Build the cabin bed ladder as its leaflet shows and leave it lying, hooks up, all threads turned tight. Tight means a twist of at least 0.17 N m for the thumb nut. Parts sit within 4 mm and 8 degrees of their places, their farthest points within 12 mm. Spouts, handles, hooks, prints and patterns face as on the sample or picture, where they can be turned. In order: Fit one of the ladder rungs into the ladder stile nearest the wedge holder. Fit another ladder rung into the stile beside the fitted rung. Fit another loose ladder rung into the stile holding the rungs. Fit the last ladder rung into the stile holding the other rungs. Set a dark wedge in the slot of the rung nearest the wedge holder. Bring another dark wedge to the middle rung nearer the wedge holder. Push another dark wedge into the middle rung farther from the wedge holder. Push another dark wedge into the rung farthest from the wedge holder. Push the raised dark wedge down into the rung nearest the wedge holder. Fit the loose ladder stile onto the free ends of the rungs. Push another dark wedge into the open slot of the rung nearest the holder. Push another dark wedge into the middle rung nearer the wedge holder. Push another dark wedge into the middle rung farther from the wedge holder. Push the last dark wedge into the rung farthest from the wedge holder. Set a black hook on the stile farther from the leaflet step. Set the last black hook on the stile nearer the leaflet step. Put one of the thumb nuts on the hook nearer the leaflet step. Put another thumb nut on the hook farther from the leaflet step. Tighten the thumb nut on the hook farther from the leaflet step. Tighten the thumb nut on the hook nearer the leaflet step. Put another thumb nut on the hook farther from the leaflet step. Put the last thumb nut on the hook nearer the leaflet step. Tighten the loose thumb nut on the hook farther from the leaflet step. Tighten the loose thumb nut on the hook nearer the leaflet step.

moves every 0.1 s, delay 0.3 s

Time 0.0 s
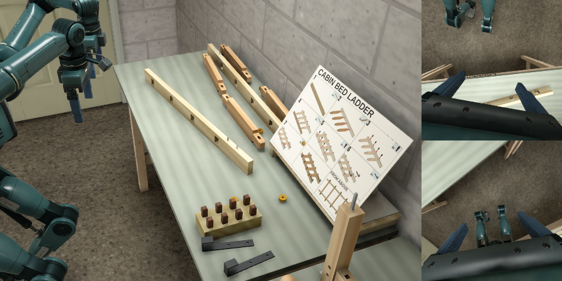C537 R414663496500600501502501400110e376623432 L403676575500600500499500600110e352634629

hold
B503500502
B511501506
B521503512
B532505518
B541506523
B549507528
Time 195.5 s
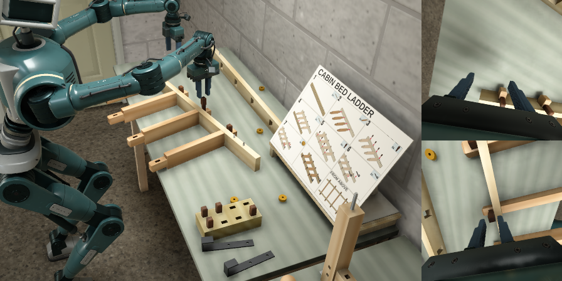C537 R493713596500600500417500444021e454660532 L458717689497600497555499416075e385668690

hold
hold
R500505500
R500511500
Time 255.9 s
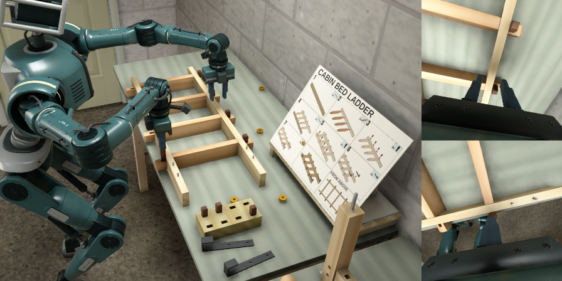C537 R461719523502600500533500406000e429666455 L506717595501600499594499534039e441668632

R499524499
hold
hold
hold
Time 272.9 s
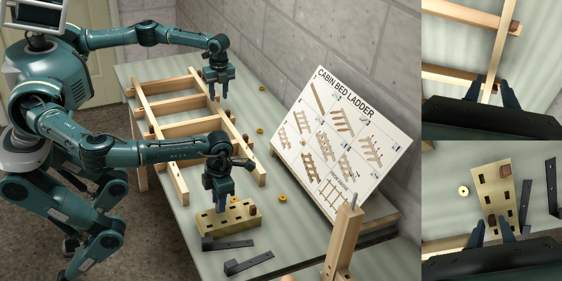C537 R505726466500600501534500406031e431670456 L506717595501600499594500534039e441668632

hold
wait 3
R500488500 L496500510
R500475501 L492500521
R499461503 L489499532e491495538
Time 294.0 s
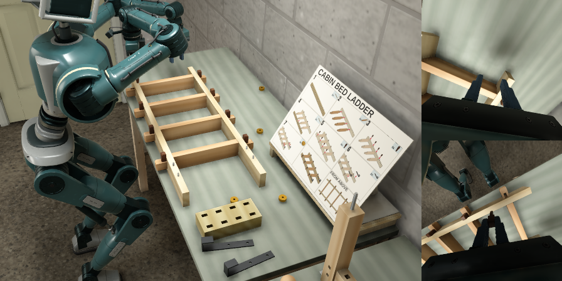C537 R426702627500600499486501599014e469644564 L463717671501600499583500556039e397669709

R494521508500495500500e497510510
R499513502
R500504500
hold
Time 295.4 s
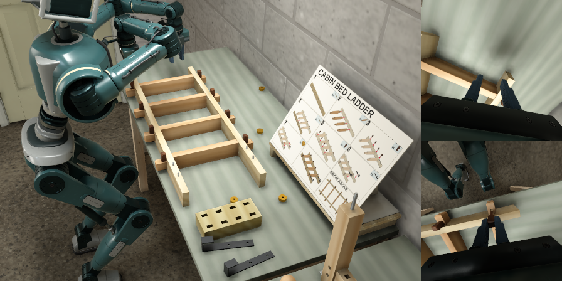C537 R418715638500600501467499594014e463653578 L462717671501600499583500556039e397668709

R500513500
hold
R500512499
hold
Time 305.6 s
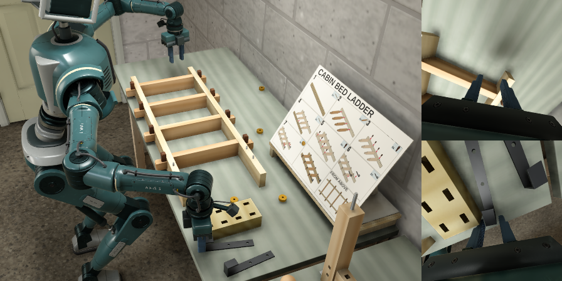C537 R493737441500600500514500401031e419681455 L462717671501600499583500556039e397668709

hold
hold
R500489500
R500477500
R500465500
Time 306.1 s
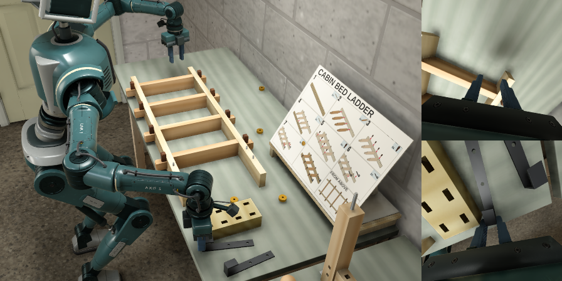C537 R493737441500600500514500401021e419681455 L462717671501600499583500556039e397668709

R500456502500497500500
R500457510500488500500
R499465519500478500500
R498478524500471500500e500504501
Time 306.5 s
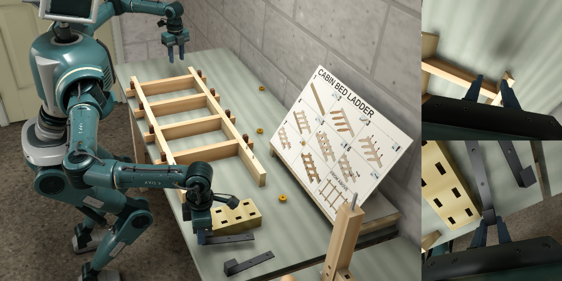C537 R493728441500600500514500401021e420681455 L462717671501600499583500556039e397668709

R497489526500468500500
R497496527500468500500
R496499528500468500500
R497500527501468500500
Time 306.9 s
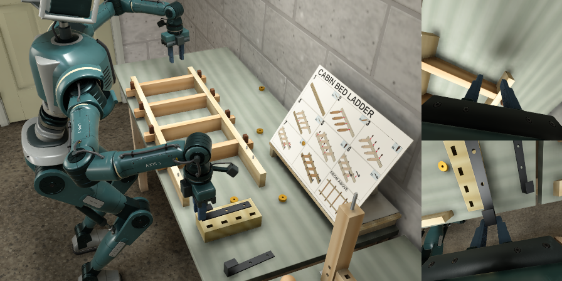C537 R492713448500600500543500409021e421680455 L462717671501600499583500556039e397667709

R497500527501468500500
R497500527500468500500
R497500527500467500500
R497500527501468500500e501501500
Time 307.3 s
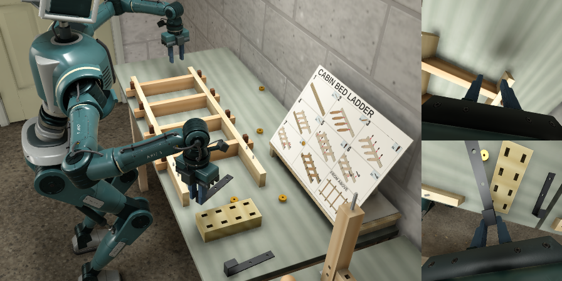C537 R491712460500600500581500441021e420681455 L462717671501600499583500556039e397667709

R496500527501468500500e503504501
R497501526500469500500
R498503525500471500500
R498509518501479500500
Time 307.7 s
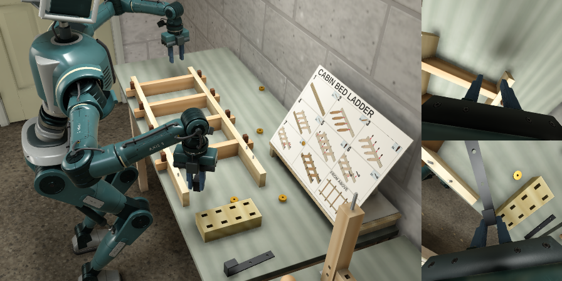C537 R489712472500600500599500488021e420680455 L462717671501600499583500556039e397668709

R498513510501488500500
R499509504500495500500
hold
hold
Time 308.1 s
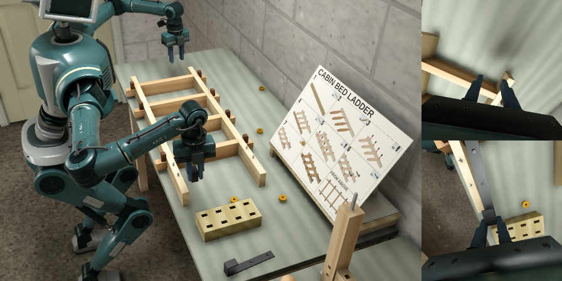C537 R488714482500600500595500530021e422680455 L463717671501600499583500556039e397667709

R500499500501500500500
hold
hold
hold
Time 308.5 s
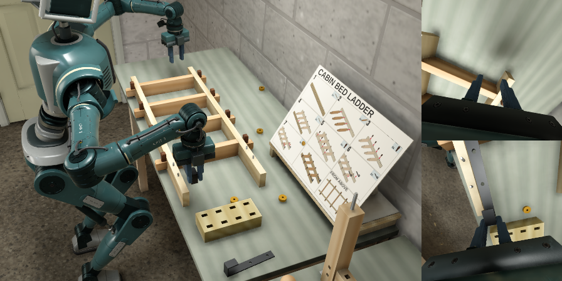C537 R488717483500600500594500534021e421680455 L462717671501600499583500556039e397667709

R498500499
R496501499
R495501499
R495500498
R495500498
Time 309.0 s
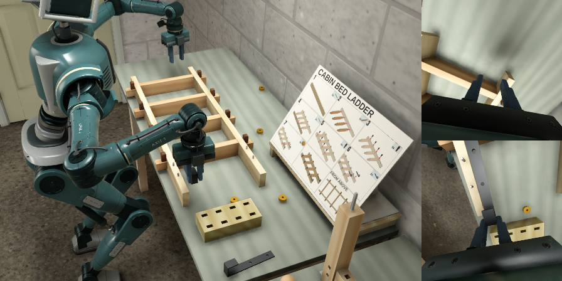C537 R488717483501600500594499534021e421681455 L463717671501600499583500556039e397667709

R495501498
R494501498
R494501499
R495501499
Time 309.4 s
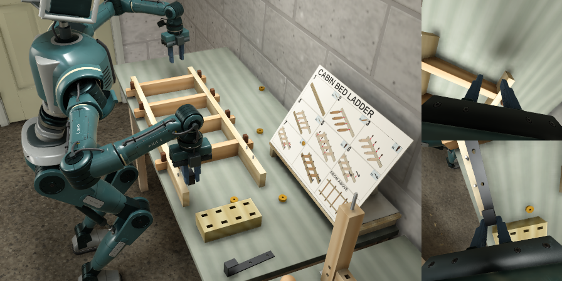C537 R486717482501600500594499534021e418681454 L462717671501600499583500556039e397667709

R495501498
R495501498
R495501499
R497503500
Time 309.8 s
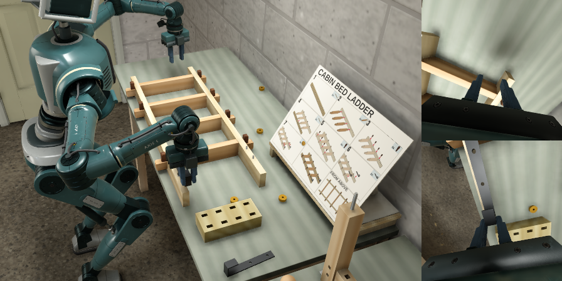C537 R483718482501600500594499534021e416682454 L462717671501600499583500556039e397667709

R499505500
R499505499
R499505499
R500505500
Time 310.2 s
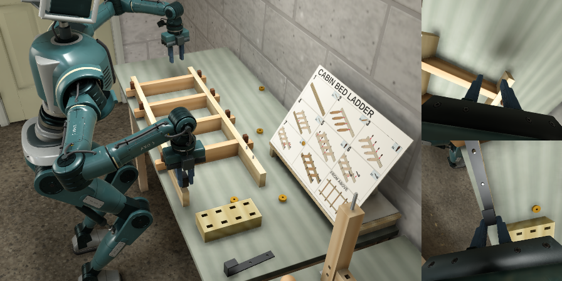C537 R481719481501600500594499534021e414682454 L462717671501600499583500556039e397667709

R500505500
R500505500
R500505500
hold
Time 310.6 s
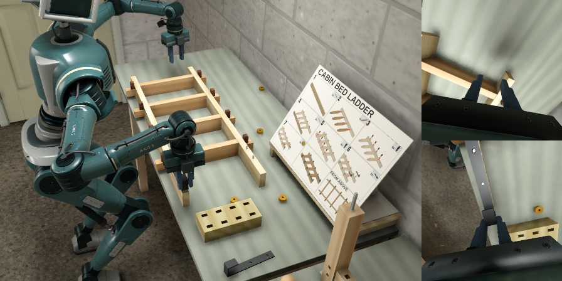C537 R481721481501600500594499534021e413682454 L462717671501600499583500556039e397667709

hold
hold
hold
R500501500500500500519
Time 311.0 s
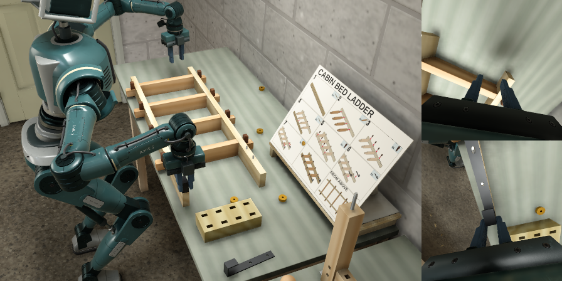C537 R481723481501600500594499534021e412682454 L462717671501600499583500556039e397667709

hold
hold
hold
hold
hold
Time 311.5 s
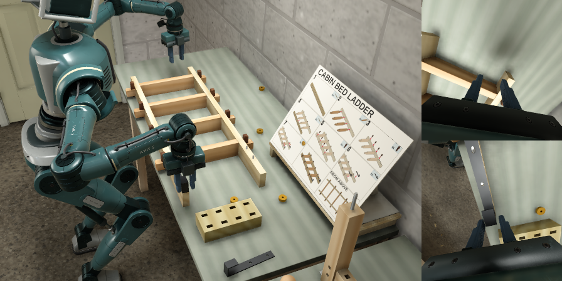C537 R481723481500600500594499534036e412682454 L462717671501600499583500556039e397668709

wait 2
R500488500 L500490500
R500476500 L500482500
R500473500 L500487500
R500476500e506493500
R501486500e504493500
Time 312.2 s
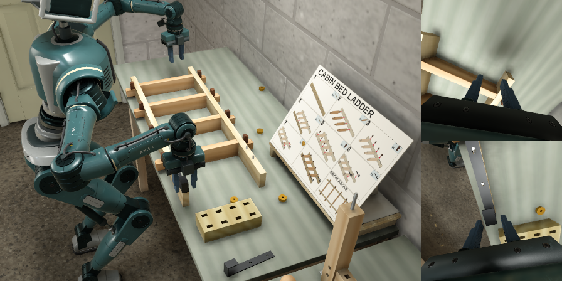C537 R481721481500600500594499534040e413682454 L463715671501600499583500556039e397667709

hold
R500500500
hold
hold
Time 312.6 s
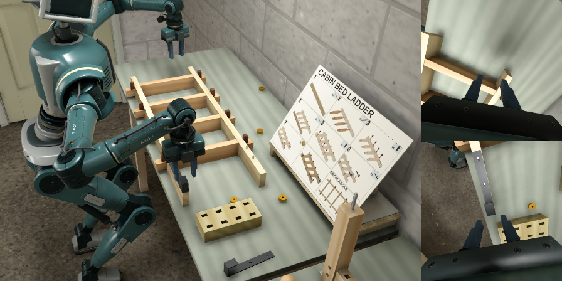C537 R481711481501600500594499534040e415680454 L463712671501600499583500556039e397666708

B502495500
B507486500
B511479500
L501500499 B512478500
B509482500
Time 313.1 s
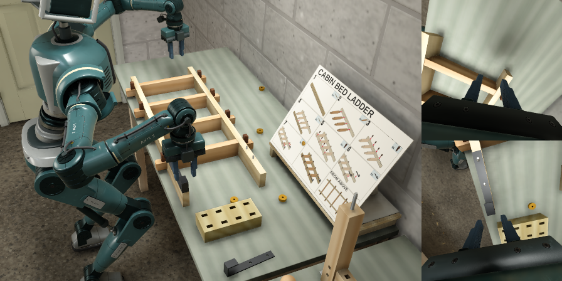C537 R481711481501600500594499534040e415680453 L463712671501600499583500556039e398666708

B505490500
hold
hold
hold
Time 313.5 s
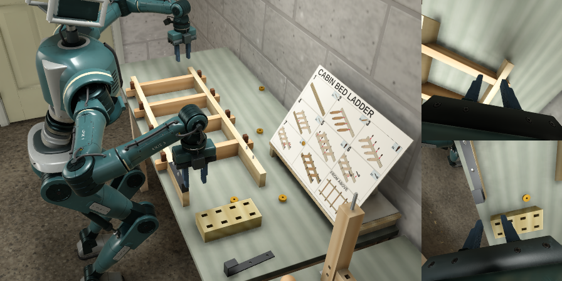C537 R489712473500600500594499534040e423680447 L471712664501600499583500556039e405666701

hold
hold
R501500499500501500500
R504500491500507500500
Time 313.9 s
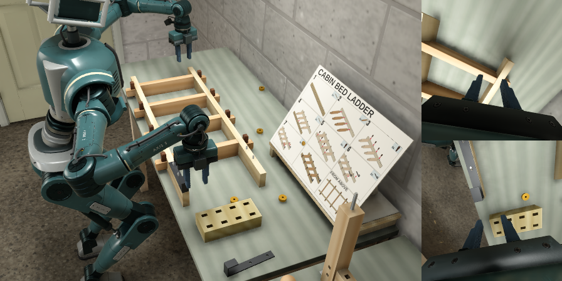C537 R490711473501600500594499534040e423680446 L471712664501600499583500556039e405666701

R508500481500515500500e498493499
R512500471500523500500e502492500
R515500464500529500500e504495500
R517500460500532500500e508498501
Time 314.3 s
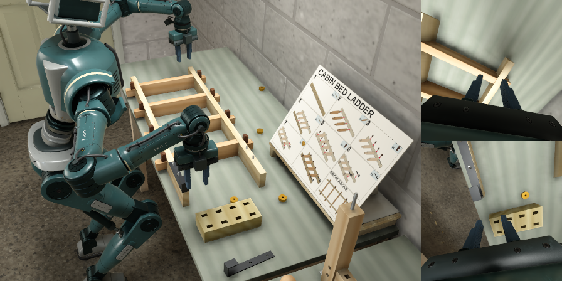C537 R490711472500600500595499530040e424680446 L471712664501600499583500556039e405666701

R518500459500532500500e511499502
R518500459499533500500
R517500459499533500500
R517500459500533500500
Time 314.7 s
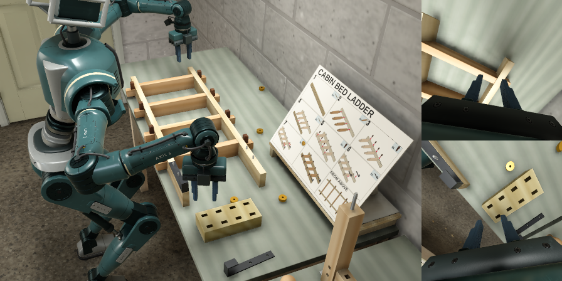C537 R497711457500600501599500489040e425677446 L471712664501600499583500556039e405666701

R517501459500532500500
R517506460499532500500
R516512463499530500500
R512524473499521500500
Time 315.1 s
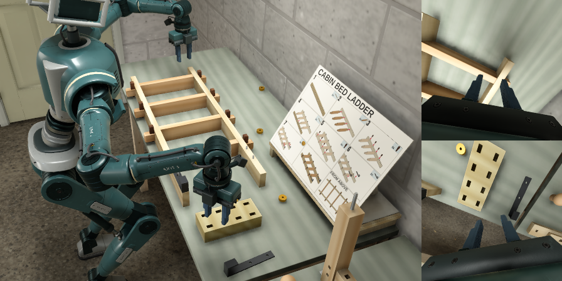C537 R504711438500600501581501442040e433676448 L471712664501600499583500556039e405666701

R507534484499513499500
R503532493499506499500
R501523497
R500511499500500500500
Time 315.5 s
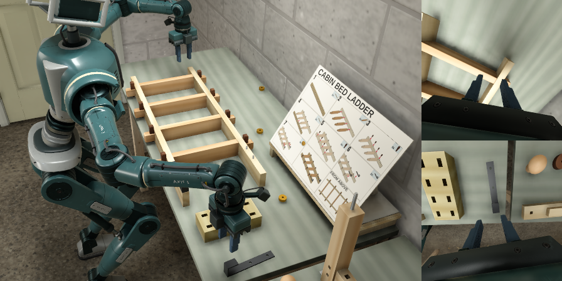C537 R511717423500600501550501414040e443675451 L471712664501600499583500556039e405666701

R500503500
hold
hold
hold
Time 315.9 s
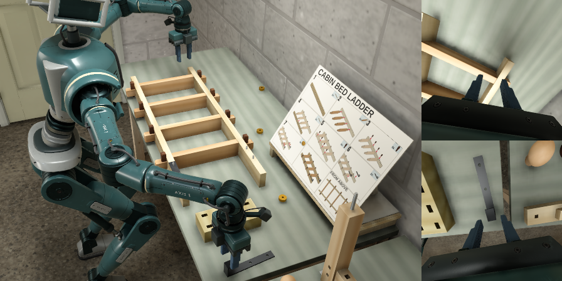C537 R512728421500600501545501411040e443675451 L471712664501600499583500556039e405666701

R500510501
R500520501500501500500
R500522501
R500519500
R500511500
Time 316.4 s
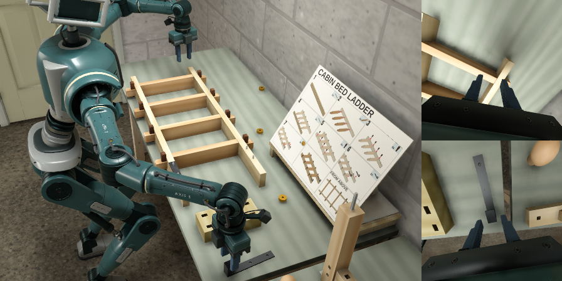C537 R512731421500600501545500411040e443675451 L471712664501600499583500556039e405666701

hold
hold
R500499500500500500460
hold
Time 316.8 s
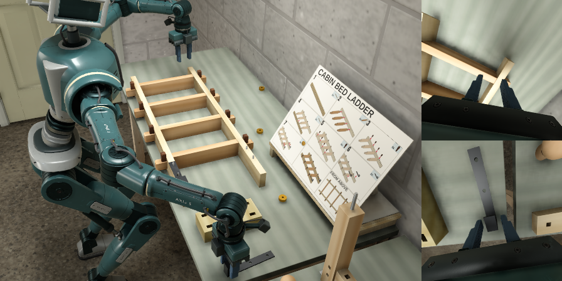C537 R512738421500600501545501411040e443676451 L471712664501600499583500556039e405666701

R500500500
hold
hold
hold
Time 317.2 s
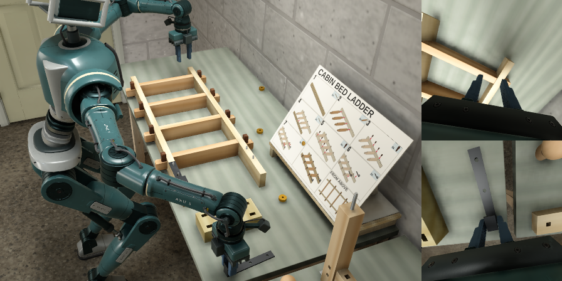C537 R512737421500600501545501411021e443676451 L471712664501600499583500556039e405666701

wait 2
R500488500
R500475500
R500461500
R501452501
R504451508500496500500
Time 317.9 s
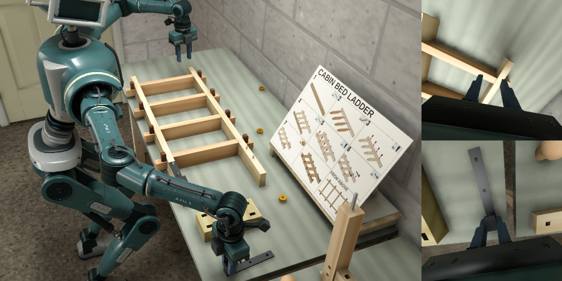C537 R512735421500600501545500411021e443676451 L471712664501600499583500556039e405666701

R507457517500491500500
R511470527500487500500
R513484534500484500500
R515493538500482500500
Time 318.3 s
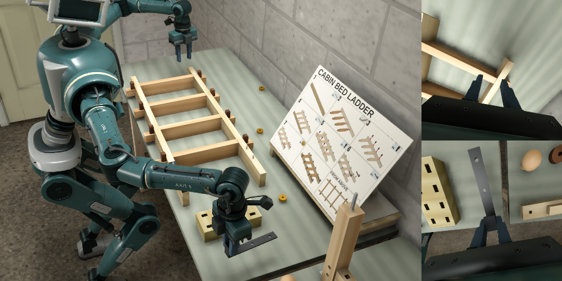C537 R512716423500600501547501412021e444674451 L471712664501600499583500556039e405666701

R515498538500482500500
R515499537500482500500
R515500537501482500500
R515500537501482500500
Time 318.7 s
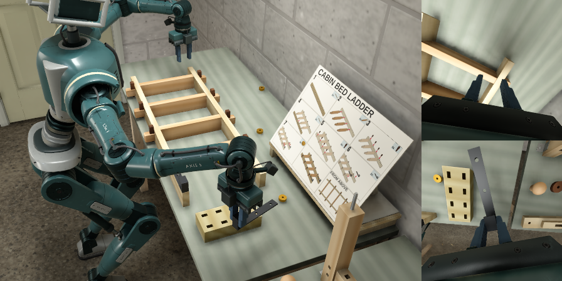C537 R518707437500600500566500425021e448674453 L471712664501600499583500556039e406666701

R515500537500482500500
R514499537500482500500e513496508 Le500500499
R514499537501482500500
R515499537501483499500
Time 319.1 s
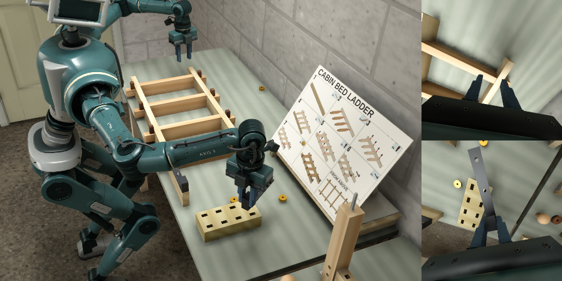C537 R524707453500600500584500446021e453674456 L471712664501600499583500556039e406666701

R515500537500483500500
R515500537500482500500
R514500537501482500500
R514500537501482500500
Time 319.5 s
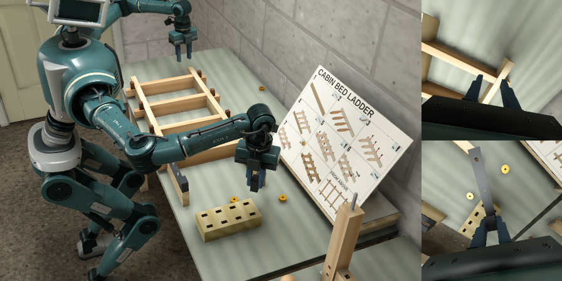C537 R531707470500600501596500471021e459672460 L471712664501600499583500556039e405666701

R515499537500482500500
R515499537500482499500
R514501536500483499500
R513508534500484500500
